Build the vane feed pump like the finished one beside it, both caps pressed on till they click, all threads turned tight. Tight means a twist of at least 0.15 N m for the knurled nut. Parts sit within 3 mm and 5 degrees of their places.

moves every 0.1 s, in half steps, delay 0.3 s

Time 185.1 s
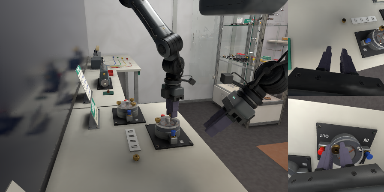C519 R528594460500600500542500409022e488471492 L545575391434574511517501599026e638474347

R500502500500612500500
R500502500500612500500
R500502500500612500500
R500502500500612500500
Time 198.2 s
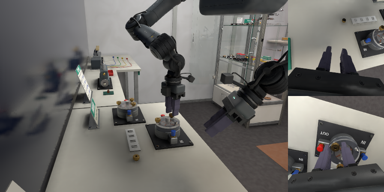C519 R528589460501600501576500435029e489500517 L545575390434574511517501599026e638474347

R464480556520406494500e481420465
R463484553521404497500e492436461
R459484554523404502500e499454464
R459486554521404508500e502462468
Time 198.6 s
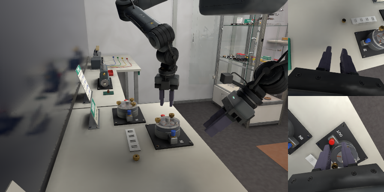C519 R522584470501599514600500491029e481480510 L545575391434574511517501599026e638474347

R458486551517404510500e505466471
R456488550518404513500e503470475
R455490547515406516500e507476477
R456490546511406519500
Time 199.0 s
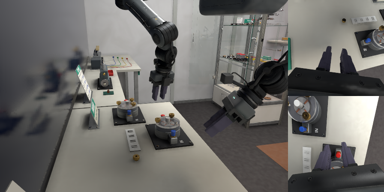C519 R513581482482596523580501561029e481470504 L545575390434574511517501599026e638474347

R458488542507408519500e497490505
R467490531503424517500e491498518
R475494524500440513500e493498523
R480496519499446511500e481502558
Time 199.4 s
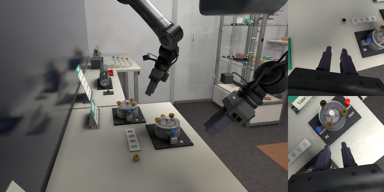C519 R502578493455589505512500599029e481466502 L546576391434574511517501599026e638474347

R482498518497452510500e469510611
R488498516498464508500e466510646
R490496511499478506500e478504638
R495496502498490504500e491498580
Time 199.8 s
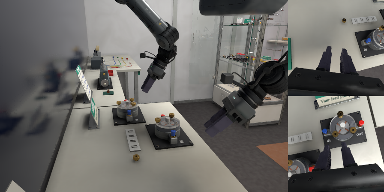C519 R498577497449585488477500597029e477467516 L545575390434574511517501599026e638474347

hold
hold
hold
hold
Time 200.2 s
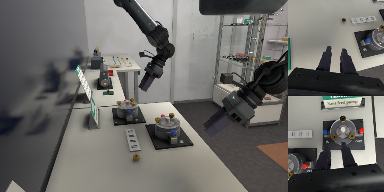C519 R497577499448583482467500594029e474467535 L546576391434574511517501599026e638474347

L486506502500494496514
L468516507500484491500
R497500501 L445532514501466480500e438564504
Re499496502 L431546518501450470500e405586508
